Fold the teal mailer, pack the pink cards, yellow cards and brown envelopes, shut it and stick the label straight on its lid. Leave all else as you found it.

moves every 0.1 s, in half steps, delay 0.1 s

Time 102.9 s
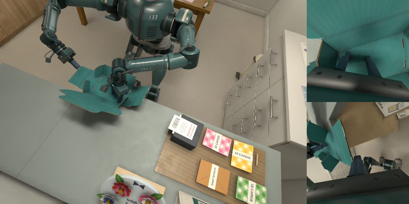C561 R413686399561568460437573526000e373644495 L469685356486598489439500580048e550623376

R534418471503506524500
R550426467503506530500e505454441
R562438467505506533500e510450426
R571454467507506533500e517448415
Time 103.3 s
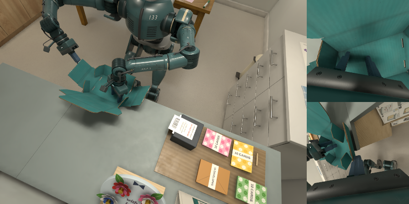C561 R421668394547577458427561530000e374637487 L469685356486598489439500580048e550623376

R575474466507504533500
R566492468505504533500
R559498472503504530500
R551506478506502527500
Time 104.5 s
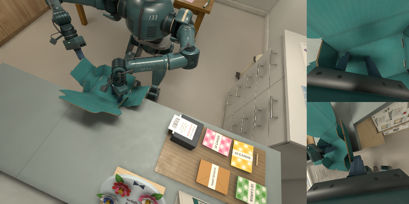C561 R422668395534579449423555532000e374636491 L469685356486598489440500580048e550623376

R465518477488508498500 L519406520495536482540e493446517
R477506466489508503500 L524418518497546482540e498456514
R480506456491508503500 L524442509500552485540
R485504447494506505500 L528458504503556489540
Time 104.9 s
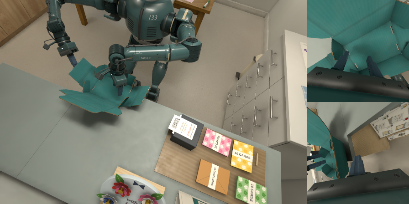C561 R412675390534571438427561530000e373640496 L472669359494599489460508591060e549614379

R485502445496506505500 L529468502507558492536
R492500464 L532482497506558493500
L537494494506558493500
L545504489506558493500e530508497
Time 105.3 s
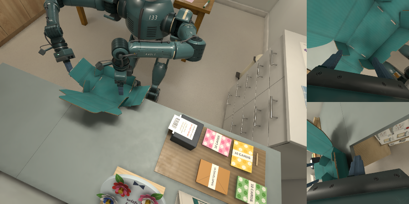C561 R409675381530570435426560531000e374640488 L478662360497600494498506600091e553614379

L546508485507554496500
L530506490505532497500
hold
L500500500
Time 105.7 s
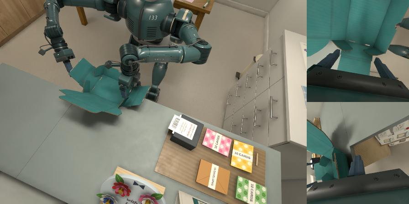C561 R410675380530570435426560531000e374640488 L488663357500600500538500592105e559616378

hold
L500500500500500500500
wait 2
R501500502
hold
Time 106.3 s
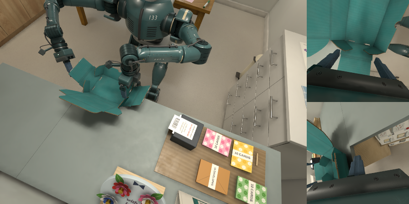C561 R409675380530570435426560531000e374640488 L488663357500600500539500592105e559616378

hold
hold
L494512500500500500497
L487524500500500500497
L492526500
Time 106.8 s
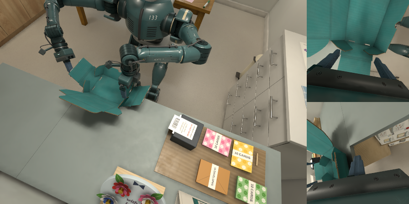C561 R410675381530570435426560531000e374640488 L487663357500600500539500592102e559616378

L498522499
R500500500 L500518500
R500500500 L500516500
R503490497499500502500 L500510500
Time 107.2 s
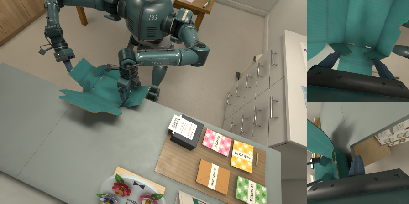C561 R410675380530570435426560531000e374640488 L486668358500600500539500592102e558619377

R509482492499500504500 L500510500
R514476489499500504500 L498512501
R515476492499502504500e502484486 L494514505500500500488
R515476492498502506500e502484488 L492516506
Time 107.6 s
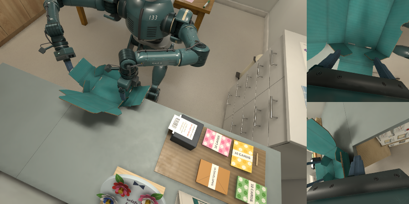C561 R411672380529570435425559530000e374639486 L486669357500600500539500592101e558619377

R514480494e503484489 L492518506502500499474
R512484493499502504500e502490488 L493520504e494506500
R511486493 L493520504502500501479
R512490493499500502500 L493522504
